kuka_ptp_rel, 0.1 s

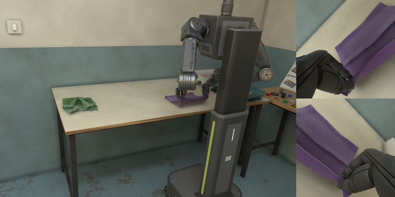R joints -30 24 -41 124 -31 -64 54, 235 -93 66, -3 0 -100, 100 -1 -3, 1, tips 11 30 106, 16 44 106, 3 44 106, -11 39 102, -23 40 92. L joints -35 22 -35 125 -30 -60 49, 229 109 65, -4 0 -100, -100 0 4, 1, tips 12 -30 106, 18 -44 106, 3 -45 106, -10 -38 103, -23 -40 92. Torso joints 872. Base. Camera -1075 1063 658, 83 -44 -36, -45 -89 6

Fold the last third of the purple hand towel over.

R: PTP_REL {A1 2.32, A2 -0.26, A3 0.65, A4 0.63, A5 3.39, A6 -2.39, A7 -2.16}
R: GRIP(0.0)
L: PTP_REL {A1 2.37, A2 -0.37, A3 0.17, A4 0.66, A5 2.21, A6 -3.13, A7 -1.58}
L: GRIP(0.0)
